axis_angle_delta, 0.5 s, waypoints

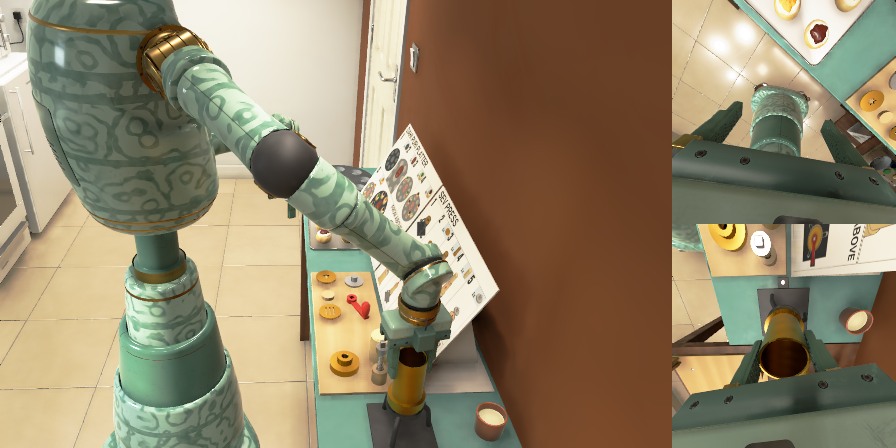R 269 -635 158, 0 -1 -100, 97 -25 0, 55. L 347 35 142, 0 0 -100, 0 -100 0, 110. Base. Camera -253 -1186 881, 46 73 -51, 86 -51 4

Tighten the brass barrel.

right position: -0.2 0.0 0.0; rotation: 0.00 0.00 -1.00 62.1; gripper: 4.7
left position: -0.1 0.0 0.0; rotation: -0.61 -0.79 -0.01 0.1
base: 0.0 0.0 0.0
